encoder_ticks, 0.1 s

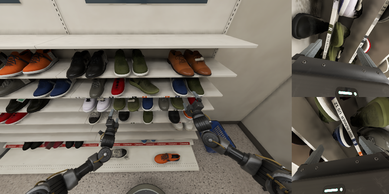R joints 22 42 -50 107 38 -29 -39, 645 -313 1049, 100 2 0, -1 30 -95, 110. L joints 12 24 -51 87 47 -10 -58, 613 246 900, 100 2 0, 0 10 100, 110. Torso joints 827. Base. Head 0 42. Camera 134 0 1530, 74 0 -67, 0 -100 0
2298,2529,1479,3269,2483,1714,1603,110,2188,2323,1463,3037,2581,1938,1391,110,827,0,0,2048,2047,2526

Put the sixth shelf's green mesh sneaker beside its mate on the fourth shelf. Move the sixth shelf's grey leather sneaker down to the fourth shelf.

2269,2556,1529,3268,2438,1735,1836,110,2165,2359,1520,3108,2544,1910,1545,110,827,0,0,2048,2048,2526
